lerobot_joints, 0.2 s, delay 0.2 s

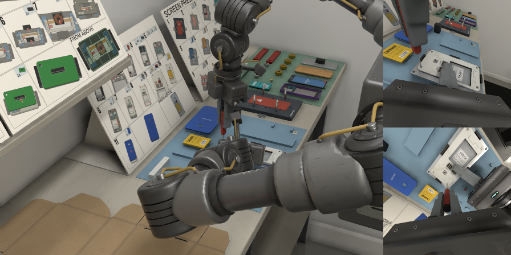R joints 109 26 -116 110 -68 10 114, 498 -198 104, 0 0 -100, -84 54 0, 14. L joints 63 7 -99 98 -9 -23 -112, 439 -209 34, 19 -88 -42, -98 -21 0, 0. Torso joints 703. Base. Camera 17 1048 823, 36 -79 -49, -90 -43 4
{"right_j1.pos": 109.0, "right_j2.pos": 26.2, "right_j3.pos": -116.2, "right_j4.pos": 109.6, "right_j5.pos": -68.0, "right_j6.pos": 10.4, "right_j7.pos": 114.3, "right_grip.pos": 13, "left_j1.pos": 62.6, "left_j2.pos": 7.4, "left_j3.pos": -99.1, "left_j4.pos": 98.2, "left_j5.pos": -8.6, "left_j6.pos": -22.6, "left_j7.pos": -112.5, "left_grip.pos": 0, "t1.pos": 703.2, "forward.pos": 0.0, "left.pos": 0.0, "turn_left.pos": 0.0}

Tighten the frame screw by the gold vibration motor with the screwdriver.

{"right_j1.pos": 110.5, "right_j2.pos": 25.6, "right_j3.pos": -118.5, "right_j4.pos": 109.5, "right_j5.pos": -65.8, "right_j6.pos": 11.1, "right_j7.pos": 64.5, "right_grip.pos": 0, "left_j1.pos": 62.6, "left_j2.pos": 7.2, "left_j3.pos": -99.3, "left_j4.pos": 97.6, "left_j5.pos": -9.4, "left_j6.pos": -22.6, "left_j7.pos": -112.1, "left_grip.pos": 0, "t1.pos": 702.8, "forward.pos": 0.0, "left.pos": 0.0, "turn_left.pos": 0.0}
